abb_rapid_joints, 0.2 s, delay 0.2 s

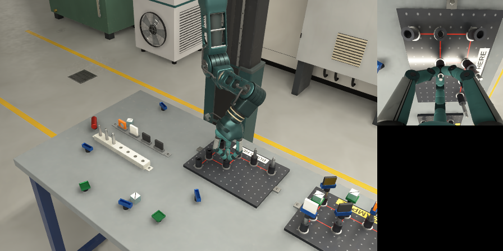R joints -63 5 97 -40 -101 -97, 288 257 918, -2 -1 -100, -87 49 2, 5, tips 0 -10 152, 10 6 152, -10 6 152. Torso joints 832. Base. Camera 1156 784 1768, -63 -51 -59, -64 77 2
MoveAbsJ [-62.6,5.4,96.5,-39.8,-101.0,-97.0], vmax, fine, tool0;
g_MoveTo 5.3;
Set_thumb [0.0,-10.0,151.6];
Set_index [10.1,5.8,152.0];
Set_middle [-9.6,5.5,151.7];
Set_torso [832.0];
Set_base [0.0,0.0,0.0];

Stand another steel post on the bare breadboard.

MoveAbsJ [-62.4,5.4,96.8,-39.8,-101.0,-97.3], vmax, fine, tool0;
g_MoveTo 0.0;
Set_thumb [0.0,-11.1,151.7];
Set_index [11.2,5.9,152.0];
Set_middle [-10.6,5.6,151.8];
